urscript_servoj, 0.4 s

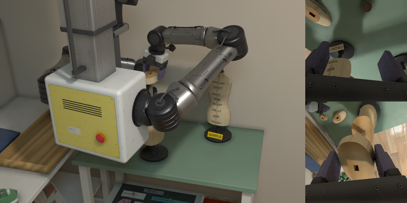R joints 116 24 -98 114 112 -72 -87, 410 -4 414, 2 19 -98, -10 -98 -19, 65. L joints 87 31 -101 93 92 -75 -65, 539 119 189, -6 -8 -99, 80 -59 0, 94. Torso joints 441. Base. Camera -1025 -772 1126, 78 42 -46, 46 -89 -4
servoj([2.0255, 0.4232, -1.7146, 1.9974, 1.9545, -1.2572, -1.5197]) # right
rq_move(77) # right
servoj([1.5158, 0.5383, -1.7673, 1.6210, 1.6058, -1.3093, -1.1344]) # left
rq_move(0) # left
set_torso([0.441])
set_base([0.000, 0.000, 0.0000])

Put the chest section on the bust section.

servoj([1.9995, 0.4160, -1.7320, 2.0062, 1.9164, -1.2356, -1.4974]) # right
rq_move(84) # right
set_base([0.000, 0.000, 0.0001])
